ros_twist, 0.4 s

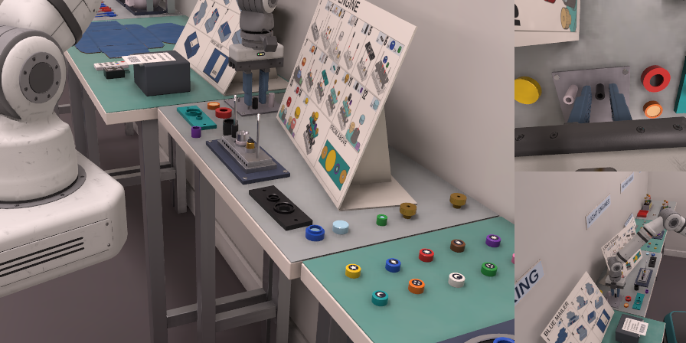R 650 224 29, 0 0 -100, -97 25 0, 24. Base. Camera -191 -827 481, 57 70 -42, 78 -62 2

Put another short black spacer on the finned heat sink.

twist: {linear: {x: 0.000, y: 0.000, z: 0.001}, angular: {x: 0.00, y: 0.00, z: 0.00}}
gripper: {position: 0.010}
cmd_vel: {linear: {x: 0.000, y: 0.000}, angular: {z: 0.000}}
